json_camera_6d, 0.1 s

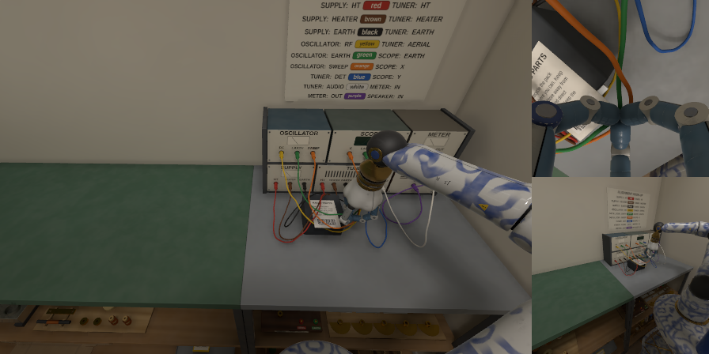R 236 115 666, -3 68 73, 19 72 -67, 1, tips 0 -9 134, 7 4 135, -7 4 134. Base. Head 1 39. Camera 623, 0 -78 -63
{"arm": {"position": [0.236, 0.115, 0.666], "rotation": [0.981, -0.121, 0.151, 0.192, 0.719, -0.668], "gripper": 0.001, "thumb": [0.000, -0.009, 0.134], "index": [0.007, 0.004, 0.135], "middle": [-0.007, 0.004, 0.134]}, "base": [0.000, 0.000, 0.000], "head": [0.020, 0.680]}

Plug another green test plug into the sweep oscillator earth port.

{"arm": {"position": [0.236, 0.105, 0.665], "rotation": [0.981, -0.122, 0.151, 0.192, 0.718, -0.668], "gripper": 0.000, "thumb": [0.000, -0.003, 0.130], "index": [-0.001, -0.001, 0.128], "middle": [0.001, -0.001, 0.128]}, "base": [0.000, 0.000, 0.000], "head": [0.020, 0.682]}
